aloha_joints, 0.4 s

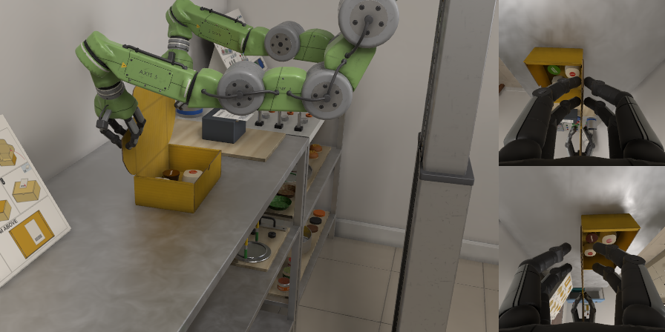R joints 7 20 60 25 77 -135 -128, 614 -149 191, 0 44 -90, -100 1 1, 32, tips 19 -23 147, 18 25 147, -18 25 147, -18 -25 147. L joints 6 23 53 31 81 -139 -125, 617 145 191, -2 -44 -90, 100 -1 -1, 2, tips 18 10 147, 18 -8 147, -18 -8 147, -18 11 147. Torso joints 760. Base. Camera 30 1438 720, 20 -90 -39, -97 -23 3
[0.107, 0.399, 0.927, 0.537, 1.407, -2.425, -2.184, 0.02, 0.018, 0.010, 0.147, 0.018, -0.008, 0.147, -0.018, -0.008, 0.147, -0.018, 0.011, 0.147, 0.115, 0.348, 1.050, 0.435, 1.348, -2.354, -2.236, 0.25, 0.019, -0.023, 0.147, 0.018, 0.025, 0.147, -0.018, 0.025, 0.147, -0.018, -0.025, 0.147, 0.760, 0.000, 0.000, 0.000]

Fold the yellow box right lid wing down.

[0.108, 0.399, 0.927, 0.537, 1.407, -2.425, -2.184, 0.00, 0.018, 0.003, 0.145, 0.018, -0.001, 0.144, -0.018, 0.000, 0.144, -0.018, 0.004, 0.144, 0.116, 0.350, 1.048, 0.434, 1.349, -2.353, -2.237, 0.12, 0.019, -0.015, 0.147, 0.018, 0.015, 0.147, -0.018, 0.017, 0.147, -0.018, -0.017, 0.147, 0.760, 0.000, 0.000, 0.000]
